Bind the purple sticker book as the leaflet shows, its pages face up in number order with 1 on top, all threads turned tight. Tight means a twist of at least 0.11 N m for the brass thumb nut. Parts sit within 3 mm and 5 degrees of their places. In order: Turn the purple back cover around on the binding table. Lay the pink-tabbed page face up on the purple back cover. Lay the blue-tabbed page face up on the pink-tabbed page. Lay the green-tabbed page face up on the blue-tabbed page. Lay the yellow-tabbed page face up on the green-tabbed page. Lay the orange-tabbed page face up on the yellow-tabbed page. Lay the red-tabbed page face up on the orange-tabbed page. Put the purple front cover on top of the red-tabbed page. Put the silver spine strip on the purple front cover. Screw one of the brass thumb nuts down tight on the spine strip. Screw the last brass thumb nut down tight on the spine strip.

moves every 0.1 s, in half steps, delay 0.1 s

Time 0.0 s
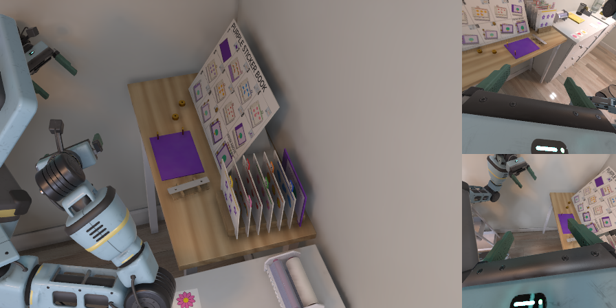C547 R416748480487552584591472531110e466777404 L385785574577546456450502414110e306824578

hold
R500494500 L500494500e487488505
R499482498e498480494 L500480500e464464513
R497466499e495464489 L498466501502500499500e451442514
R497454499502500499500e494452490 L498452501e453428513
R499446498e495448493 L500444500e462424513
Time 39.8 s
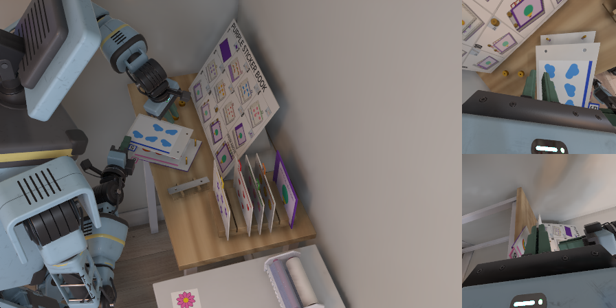C547 R432820558515499599508400498002e425832427 L464811570524594522449532420013e392737604

hold
R506500500
R512500497
R520500496
R524500495502502499500
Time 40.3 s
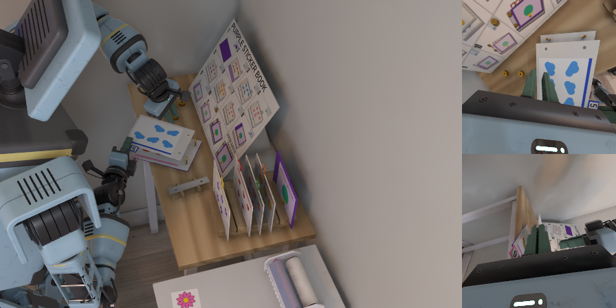C547 R433820558515499599508400498002e425832427 L464811570524594522449532420013e392738604

R522502495
R516504496
R510506498
R504510500
R502510499
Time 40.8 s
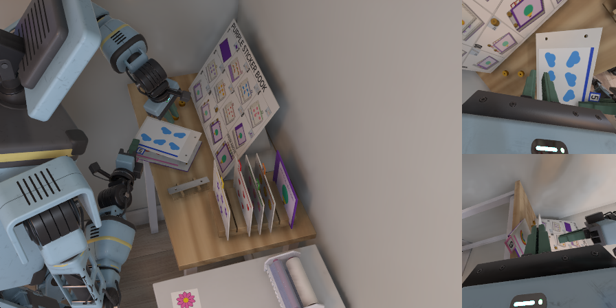C547 R438821557516499599508400497002e427832426 L464811570524594522449532420013e392738604

R500510500
R500512500
R500512500
R500506500
R500504500
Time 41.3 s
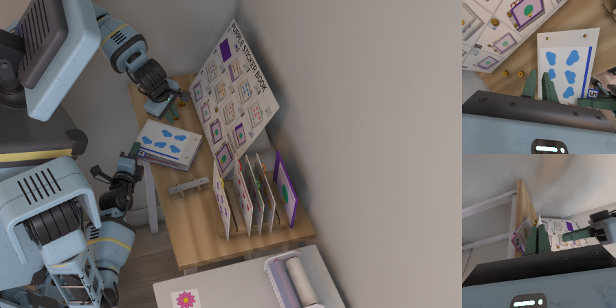C547 R438824557516498599507400497002e426832425 L464811570524594522449532420013e392738604

hold
hold
hold
R500504500
R500508500
R500510500
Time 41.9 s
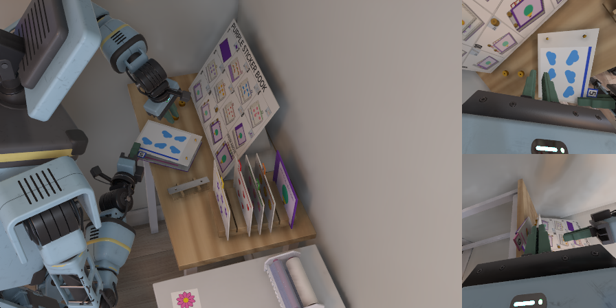C547 R438825557516499599508400497002e425832425 L464811570524594522449532420013e392738604

R500510500
R500510500
R500506500500500500510
R499502498500500500509
hold
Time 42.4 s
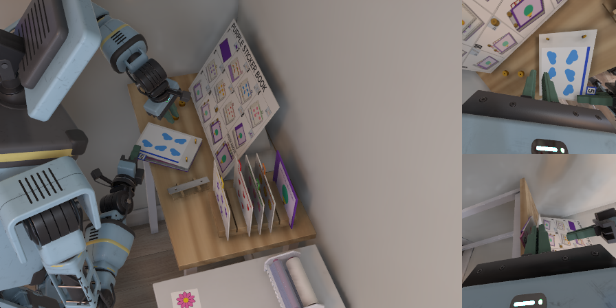C547 R438827557516498599508400497003e424832425 L464811570524594522449532420013e392738604

hold
R498500501
R488500498
R478500494
R462496487
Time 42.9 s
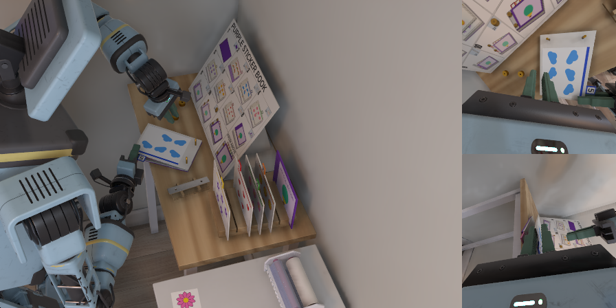C547 R437828556516498599508400497011e423832425 L464811570524594522449532420013e392738604

R450492484
R452484483499500498500
R465472482498500496500e491498484
R497462477495498489500
R532452474493496479500
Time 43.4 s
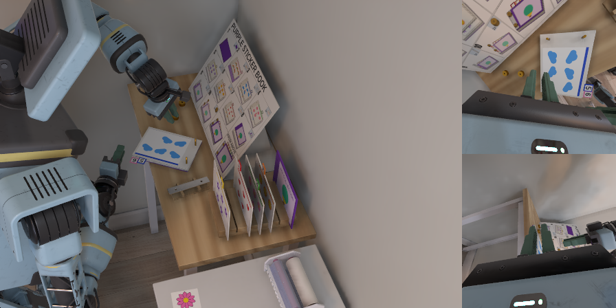C547 R426824552516499599506400498011e415832421 L464811570524594522449532420013e392738604

R569448467486494467500
R593446464478492457525
R603450462470494454500e678420481
R603452462462496451500e656402485
R598454460458494450500
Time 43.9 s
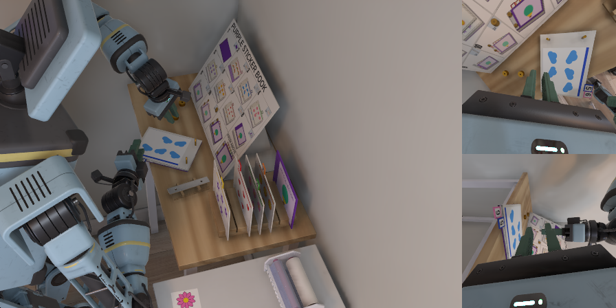C547 R445810543512511599474405514032e454820415 L464811570524594522449532420013e392737604

R594456459456492451500
R594458459455492449500
R591458458453490450500
R590460456449488450500
R592460451444484449500
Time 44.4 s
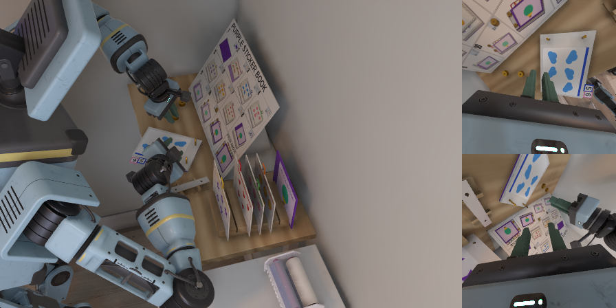C547 R470799531519544588433441545036e485786411 L464811570524594522449532420013e393737603

R596460445438480450500
R600462437430472451500e523390497
R601466430423468454500
R599470425419462462500
R597476421415458472500
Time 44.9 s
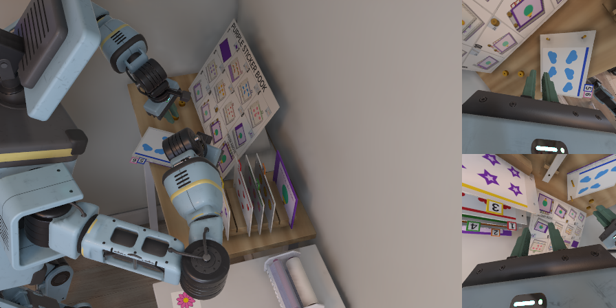C547 R497789515533577555410509542036e493756409 L464811570524594522449532420013e392737603

R596484419418458484500
R594490418422458493500
R577506429434462503500e505472528
R558520448450470510500
R535528468472484511500
